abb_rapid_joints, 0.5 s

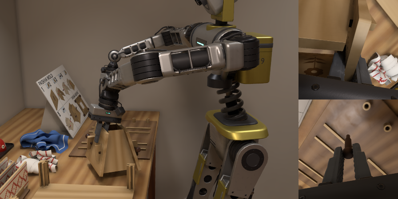R joints 49 83 -68 82 -83 62 46, 407 -508 892, 17 15 -97, -75 -62 -22, 16. L joints 85 8 -110 84 71 -70 7, 477 -1 883, 25 6 -97, 94 23 26, 11. Torso joints 466. Base. Camera 524 1278 1388, -17 -95 -27, -98 17 0
T_ROB_R: MoveAbsJ [49.4,82.5,-67.8,82.3,-82.9,61.9,45.8], vmax, fine, tool0;
T_ROB_R: g_MoveTo 16.2;
T_ROB_L: MoveAbsJ [85.0,8.2,-109.5,84.2,71.0,-70.1,6.5], vmax, fine, tool0;
T_ROB_L: g_MoveTo 10.7;
Set_torso [466.2];
Set_base [0.0,0.0,0.0];

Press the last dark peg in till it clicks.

T_ROB_R: MoveAbsJ [45.3,91.6,-69.2,96.3,-78.9,46.3,31.5], vmax, fine, tool0;
T_ROB_R: g_MoveTo 0.0;
T_ROB_L: MoveAbsJ [84.0,6.2,-107.2,82.2,72.4,-77.6,25.4], vmax, fine, tool0;
T_ROB_L: g_MoveTo 0.0;
Set_base [-0.1,0.0,0.0];
